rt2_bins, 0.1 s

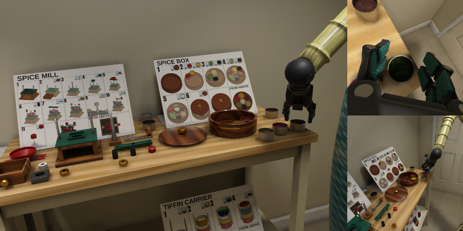R 531 -426 59, 27 -54 -79, -90 -43 -2, 66. Camera -13 548 426, 77 -56 -31, -61 -79 -7

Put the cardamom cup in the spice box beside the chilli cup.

0 128 128 128 128 128 128 104
